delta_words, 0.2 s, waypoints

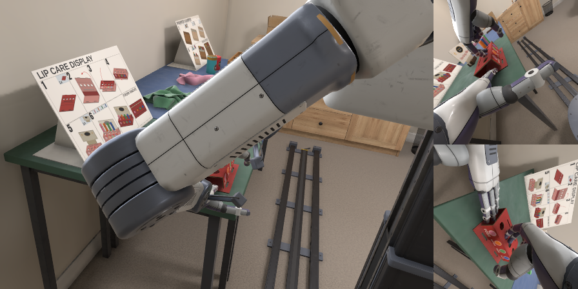R 97 487 840, 26 81 53, -96 19 18, 60, tips 15 9 125, 24 87 125, 6 82 125, -10 40 66, -21 39 59. L 24 586 692, 5 99 11, -12 12 -99, 96, tips 123 -21 42, 33 -149 88, 10 -163 89, -13 -152 87, -39 -124 84. Base. Camera 1350, 5 46 89, 99 -10 0

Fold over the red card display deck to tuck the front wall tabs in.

R left 1 down 2 away 2 tipaway 0 open 1t500500500i500497500m501504501r500500499l500500500 L right 3 down 17 near 9 tipnear 6t500500501i489506509m489509513r491510512l498502502 B500500500
